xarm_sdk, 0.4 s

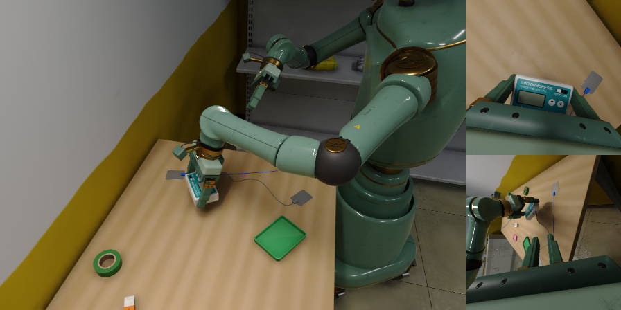R 477 155 161, 26 81 -53, 41 -59 -70, 17. L 572 438 59, 28 20 -94, 58 -82 -1, 100. Camera 323 1015 720, 18 -73 -66, -97 -24 -1
right.set_servo_cartesian([476.6, 155.5, 160.8, -127.2, -28.8, 2.1])
right.set_gripper_position(131)
left.set_servo_cartesian([572.2, 437.8, 58.7, -179.7, -20.0, 35.0])
left.set_gripper_position(770)

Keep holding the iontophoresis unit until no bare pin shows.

right.set_servo_cartesian([476.6, 155.9, 160.5, -127.1, -28.8, 2.3])
left.set_servo_cartesian([574.9, 529.2, 49.4, -179.2, -20.1, 35.3])
left.set_gripper_position(665)
